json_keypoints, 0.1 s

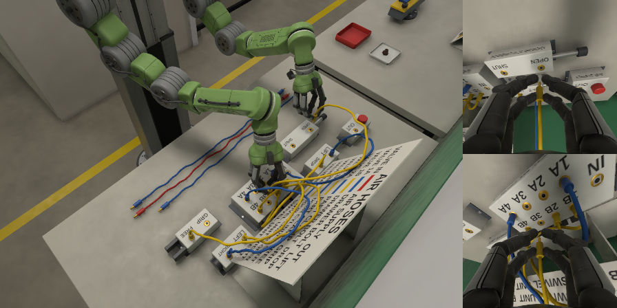R 681 -103 125, 37 -23 -90, 52 85 0, 4, tips 18 -10 147, 18 10 147, -18 11 147, -18 -13 147. L 595 208 127, 43 -8 -90, 20 98 1, 4, tips 18 10 147, 18 -10 147, -18 -12 147, -18 12 147. Base. Camera 931 -476 939, -41 38 -83, 69 72 -1
{"right": {"points": [636.7, -76.3, 233.1, 675.1, -113.7, 125.0, 687.5, -93.3, 125.0], "thumb": [18.0, -9.8, 146.6], "index": [18.4, 10.1, 146.8], "middle": [-18.4, 11.3, 146.9], "ring": [-18.4, -12.5, 147.3]}, "left": {"points": [543.6, 217.8, 234.6, 597.3, 219.8, 126.6, 592.6, 196.6, 126.4], "thumb": [18.3, 9.6, 147.1], "index": [18.4, -10.1, 146.8], "middle": [-18.4, -11.9, 147.1], "ring": [-18.4, 11.9, 147.1]}, "base": [0.0, 0.0, 0.000]}

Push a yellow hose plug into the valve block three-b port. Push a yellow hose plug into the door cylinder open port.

{"right": {"points": [638.0, -77.8, 228.4, 676.8, -114.9, 120.4, 689.1, -94.6, 120.5], "index": [18.4, 10.2, 146.8], "middle": [-18.4, -13.2, 133.9], "ring": [-18.4, 13.9, 133.8]}, "left": {"points": [542.2, 217.4, 230.4, 595.8, 219.3, 122.4, 591.1, 196.1, 122.3], "index": [18.4, -10.2, 146.8], "middle": [-18.4, 13.0, 134.0], "ring": [-18.4, -15.1, 133.1]}}
